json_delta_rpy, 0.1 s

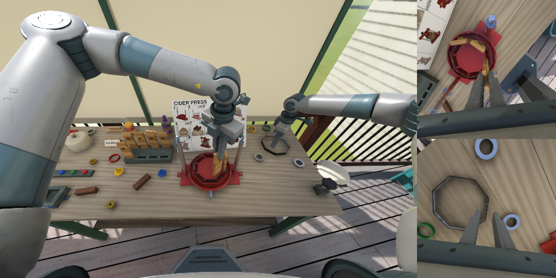R 650 -384 81, 0 0 -100, -75 66 0, 28. L 452 -47 255, -1 1 -100, -72 -69 0, 11. Base. Head -1 46. Camera 137 -4 664, 69 -1 -72, -2 -100 0

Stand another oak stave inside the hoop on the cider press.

{"left": {"position": {"x": 0.6, "y": -0.6, "z": -4.5}, "grip": 0.00}}
